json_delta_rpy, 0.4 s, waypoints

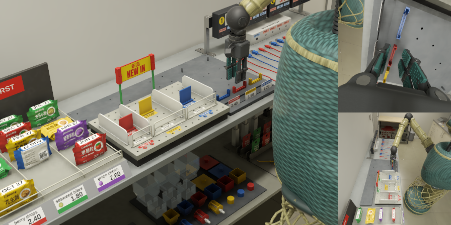R 567 -211 42, 0 1 -100, 100 -4 0, 32. Camera -570 1155 975, 64 -57 -52, -69 -73 -4

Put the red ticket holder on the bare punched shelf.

{"arm": {"position": {"x": -2.1, "y": -10.8, "z": -18.0}, "rotation": {"roll": -0.4, "pitch": 0.0, "yaw": 0.0}}}
